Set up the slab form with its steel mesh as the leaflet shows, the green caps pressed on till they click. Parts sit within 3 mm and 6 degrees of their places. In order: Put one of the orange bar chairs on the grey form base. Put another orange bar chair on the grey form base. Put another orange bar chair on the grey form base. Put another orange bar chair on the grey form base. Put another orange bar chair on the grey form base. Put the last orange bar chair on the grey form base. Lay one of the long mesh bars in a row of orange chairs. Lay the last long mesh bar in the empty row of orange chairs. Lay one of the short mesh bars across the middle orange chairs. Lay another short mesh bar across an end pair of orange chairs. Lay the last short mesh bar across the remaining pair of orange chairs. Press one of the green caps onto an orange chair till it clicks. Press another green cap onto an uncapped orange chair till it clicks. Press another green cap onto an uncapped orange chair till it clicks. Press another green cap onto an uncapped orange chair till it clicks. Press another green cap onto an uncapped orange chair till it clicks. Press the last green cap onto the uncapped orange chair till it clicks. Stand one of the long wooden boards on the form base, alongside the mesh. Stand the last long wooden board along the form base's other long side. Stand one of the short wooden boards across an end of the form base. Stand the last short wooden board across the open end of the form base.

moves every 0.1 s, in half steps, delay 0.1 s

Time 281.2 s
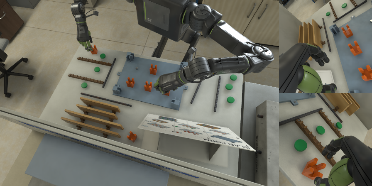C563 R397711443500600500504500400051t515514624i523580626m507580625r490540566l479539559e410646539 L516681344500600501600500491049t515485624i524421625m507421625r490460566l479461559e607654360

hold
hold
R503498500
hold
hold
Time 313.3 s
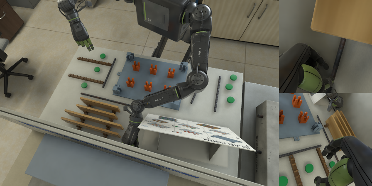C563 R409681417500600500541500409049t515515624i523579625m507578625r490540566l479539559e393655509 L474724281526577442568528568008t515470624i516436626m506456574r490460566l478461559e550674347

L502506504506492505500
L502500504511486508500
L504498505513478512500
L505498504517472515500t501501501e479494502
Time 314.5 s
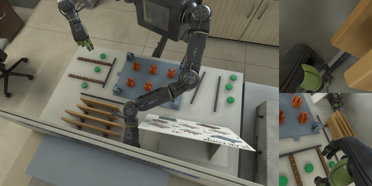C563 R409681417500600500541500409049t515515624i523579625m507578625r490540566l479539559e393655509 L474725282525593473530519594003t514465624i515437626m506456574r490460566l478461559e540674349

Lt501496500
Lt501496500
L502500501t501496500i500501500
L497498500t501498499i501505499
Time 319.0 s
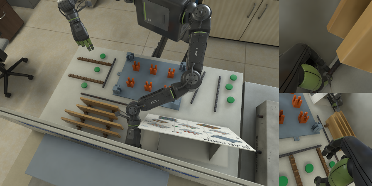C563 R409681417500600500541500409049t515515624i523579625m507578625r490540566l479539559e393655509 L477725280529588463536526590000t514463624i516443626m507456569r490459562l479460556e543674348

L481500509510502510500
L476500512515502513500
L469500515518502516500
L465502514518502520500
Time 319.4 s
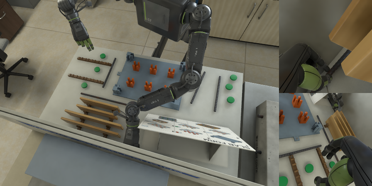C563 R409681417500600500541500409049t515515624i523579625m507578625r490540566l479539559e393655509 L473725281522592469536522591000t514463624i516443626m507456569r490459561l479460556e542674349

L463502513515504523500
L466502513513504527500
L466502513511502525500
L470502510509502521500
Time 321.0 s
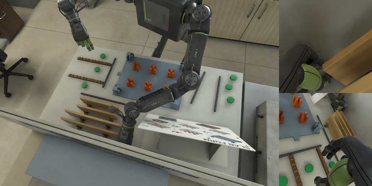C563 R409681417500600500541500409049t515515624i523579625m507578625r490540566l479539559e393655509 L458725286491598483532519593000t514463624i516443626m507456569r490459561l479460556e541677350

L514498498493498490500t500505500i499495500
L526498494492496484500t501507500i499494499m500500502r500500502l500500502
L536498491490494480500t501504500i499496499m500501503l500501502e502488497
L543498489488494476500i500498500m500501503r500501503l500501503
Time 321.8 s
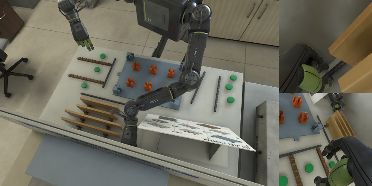C563 R409681417500600500541500409049t515515624i523579625m507578625r490540566l479539559e393655509 L469725282515594471531524592007t515468624i516436626m506456573r491459565l479461559e541675349

L507504497
Li500506500
Lt501496500i501507500
Lt501496500i501505500
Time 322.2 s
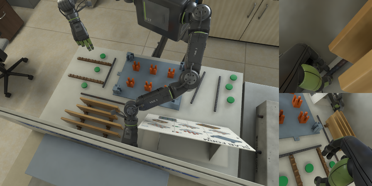C563 R409681417500600500541500409049t515515624i523579625m507578625r490540566l479539559e393655509 L470725282517594470531524592001t514465624i516442626m506457574r491459566l479461560e541675349

Lt501498499i501505498
L502504501t501493497i501509496m500500498r499500499l500500498
L500504503502500501500m500500497r499500497
L496504505505500504500t501492498i501509497m500500497l500500497
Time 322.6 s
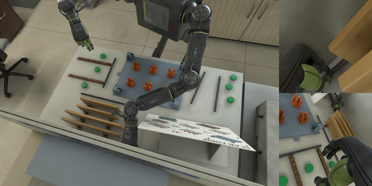C563 R409681417500600500541500409049t515515624i523579625m507578625r490540566l479539559e393655509 L470725282517594470531524592000t515464624i516444626m506456573r490459565l479461559e540675349

L488502506507500507500m500500497r500500497
L480502510509500511500
L473502513511500515500
L472502512513500517500t502493498m500500499r500499499l501499499
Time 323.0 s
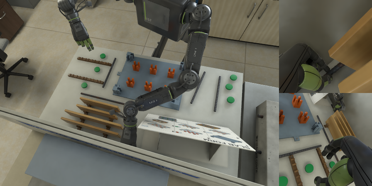C563 R409681417500600500541500409049t515515624i523579625m507578625r490540566l479539559e393655509 L468725283512596475529521593000t514464624i516443626m506456570r490460562l478461556e540675349

L475504511513500517500
L480504510509500514500
L487504508506500509500
hold
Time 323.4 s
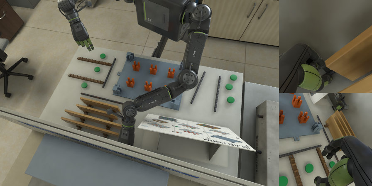C563 R409681417500600500541500409049t515515624i523579625m507578625r490540566l479539559e393655509 L463725285503598481527517595000t514463624i516443626m506456569r490459561l479460555e538676350

hold
L499504504
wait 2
L501504506502500501500
L501504508502496501500
L502504514504490501500
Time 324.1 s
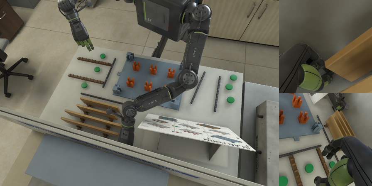C563 R409681417500600500541500409049t515515624i523579625m507578625r490540566l479539559e393655509 L462725285502598482527517595000t514463624i516443626m506456569r490459561l479460555e538676350

L503504520507486500500
L504504522508484499500
L505504524508482499500
L505506521508482499500
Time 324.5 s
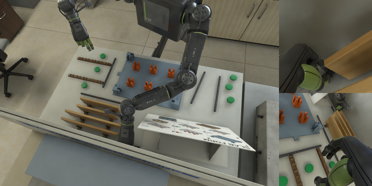C563 R409681417500600500541500409049t515515624i523579625m507578625r490540566l479539559e393655509 L463725288504599485518514597000t514463624i516443626m506456569r490459561l479460555e536676350

L504506518508486499500
L504506515507490500500
L503506512506494499500t501496499i501508498
Lt500499500i500503500
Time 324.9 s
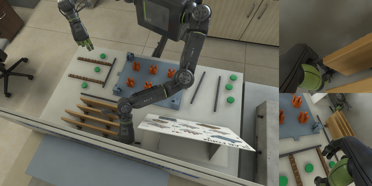C563 R409681417500600500541500409049t515515624i523579625m507578625r490540566l479539559e393655509 L464725291506599490507510599000t515462624i516443626m506456569r490459561l479460555e534676351

L503504507t500501500i500499500
L504504505t500504500i500498499
L503500502502500501500t500506500i500496499
L503484502t500506500i499494498m500500502r500500502l500500502e501490496
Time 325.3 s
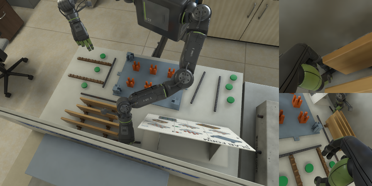C563 R409681417500600500541500409049t515515624i523579625m507578625r490540566l479539559e393655509 L464725291506599491506509599000t515463624i515440627m506456569r490459561l479460555e534675351

L504464505502500501500t500505501e506480492
L507454517504500505500i499497500m500500502r500500502
L514460532505500506500i500500501m500500502r500500502l500500502
L517476542505500506500m500500502r500500502
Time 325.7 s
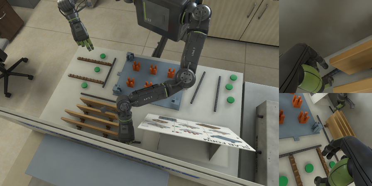C563 R409681417500600500541500409049t515515624i523579625m507578625r490540566l479539559e393655509 L464720293505600493506507600010t514470624i515434625m506456571r490459563l479460557e536673350

L516494543506500505500i500502500m500500502
L512502528505500504500m500500502r500501501l500501501
Lr500501501
L502498501
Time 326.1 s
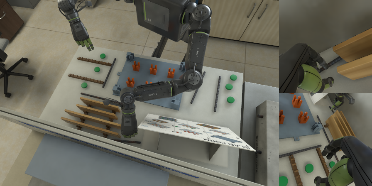C563 R409681417500600500541500409049t515515624i523579625m507578625r490540566l479539559e393655509 L467717301501600496506504600009t514470625i515435626m506457573r490459565l478460559e543674348

hold
Ll501500500
hold
Lt501502500i500498500
Lt500510502i499488502
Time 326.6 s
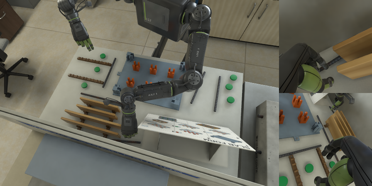C563 R409681417500600500541500409049t515515624i523579625m507578625r490540566l479539559e393655509 L467717301501600496506504600009t514470625i515435626m506457574r490460566l479461559e543674348

Lt500524502i499473502
Lt500534499i500465498
Lt500531497i501472496
Lt500520496
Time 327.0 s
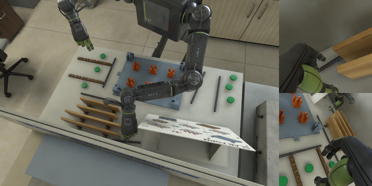C563 R409681417500600500541500409049t515515624i523579625m507578625r490540566l479539559e393655509 L467717301501600496506504600053t515498626i514404626m506456574r490460566l479461559e542674348

hold
hold
hold
hold
Lt501485501i500511501
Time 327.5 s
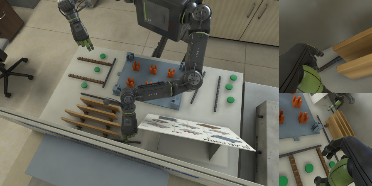C563 R409681417500600500541500409049t515515624i523579625m507578625r490540566l479539559e393655509 L467717301501600496506504600072t515512623i515395624m506456574r490460566l479461559e542674348

Lt501483499
Lt500485497i500514498
Lt500490491i500514489
Lt501489485i501515483
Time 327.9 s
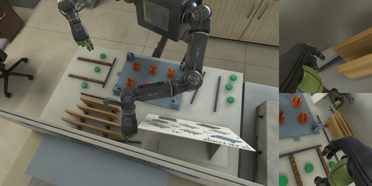C563 R409681417500600500541500409049t515515624i523579625m507578625r490540566l479539559e393655509 L467717301501600496506504600046t515495621i515410624m506456574r490460566l479461559e542674348

Lt501489486i501511486
Lt501488491i501509493
Lt500490497i501510499
Lt501490500i501508500
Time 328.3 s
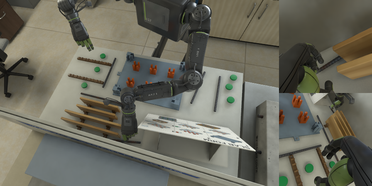C563 R409681417500600500541500409049t515515624i523579625m507578625r490540566l479539559e393655509 L467717301501600496506504600024t517480607i516426608m506456574r490460566l479461559e542674348

Lt500499499i500501499m500500499
Lt500502500i501504500m500500501
Lt500501500i500501500m500500501
Lt500501500i501506499m500500499r500500499l500500499
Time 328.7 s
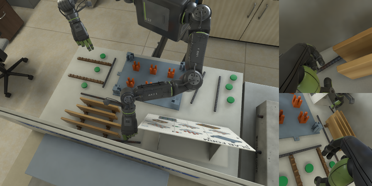C563 R409681417500600500541500409049t515515624i523579625m507578625r490540566l479539559e393655509 L467717301501600496506504600017t517477606i517432608m506456574r490460566l479461559e542674348

Lt500497500i500502500m500500499r500500501l500501500
Lt500498500i500501500l500500501
Lt500495499i500502499r500500499l500500499
Lt501496500i500500501m500500501r500499500l500499500
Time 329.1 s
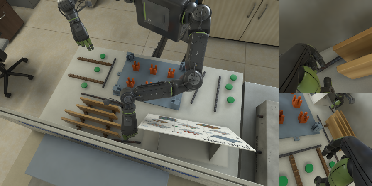C563 R409681417500600500541500409049t515515624i523579625m507578625r490540566l479539559e393655509 L467717301501600496506504600014t517474607i518435608m506456573r490460566l479461560e542674348

Lt500498499i500502499r500500499
Lt501499500i500499500r500500501l500500501
Li500499500
hold
L503500500
L501500498
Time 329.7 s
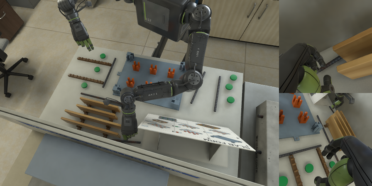C563 R409681417500600500541500409049t515515624i523579625m507578625r490540566l479539559e393655509 L467717301501600496506504600010t518471606i518435608m506456574r490460566l478461560e542674348

L501500498
L501500498501502498500
L502500497
L501500496
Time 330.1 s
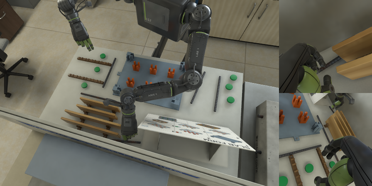C563 R409681417500600500541500409049t515515624i523579625m507578625r490540566l479539559e393655509 L467718301502600497506503600010t518471606i518435608m506456574r490460566l478461560e542674348

L502500494
L502500494500500497500
L503502492
L502502494500500497500
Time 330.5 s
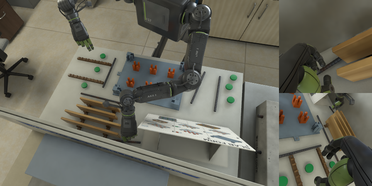C563 R409681417500600500541500409049t515515624i523579625m507578625r490540566l479539559e393655509 L466718299503600497507503600010t518471606i518435608m506456574r490460566l478461560e541674349

L503504492501500498500
L501504491502500497500
L500504490
L500502490500502497500
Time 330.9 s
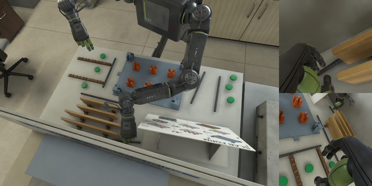C563 R409681417500600500541500409049t515515624i523579625m507578625r490540566l479539559e393655509 L466720297505600498507502600010t518471606i518435608m506456574r490460566l478461560e539674349

L503504490500502497500
L501504488501502496500
L501504488501500496500
L500504490500500497500
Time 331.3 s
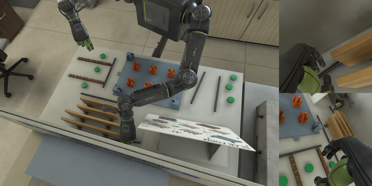C563 R409681417500600500541500409049t515515624i523579625m507578625r490540566l479539559e393655509 L466721295508600498508501600010t518471606i518435608m506456574r490460566l478461560e537673350

L503504490500500497500
L503504490501500496500
L500502490
L500502493500502497500
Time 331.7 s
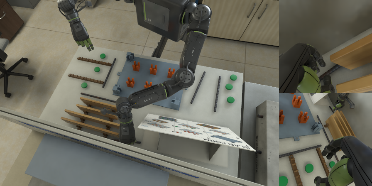C563 R409681417500600500541500409049t515515624i523579625m507578625r490540566l479539559e393655509 L466722292511599499508500600010t518471606i518435608m506456574r490460566l478461560e534673350

L502502494
L502502494501500498500
L502500497501500498500
L501500498
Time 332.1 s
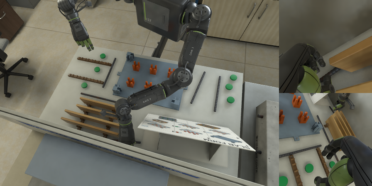C563 R409681417500600500541500409049t515515624i523579625m507578625r490540566l479539559e393655509 L466723291513599499508500600010t518471606i518435608m506456574r490460566l478461560e531672351

L503500500
hold
hold
L506510499
L506524499i500501500
